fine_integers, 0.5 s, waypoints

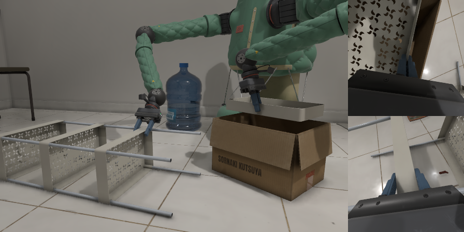R 826 98 188, 60 48 -64, 63 -78 1, 46. L 432 379 296, -5 33 -94, 99 16 1, 3. Camera 1219 1094 461, -48 -86 -19, -87 49 -1
82625,9824,18760,-24667,-8831,-11692,4571,43184,37923,29617,-18590,-21827,-3285,269

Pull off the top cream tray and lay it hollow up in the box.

82656,9846,18696,-24677,-8835,-11679,7571,43088,38096,26749,-18454,-21828,-3217,14
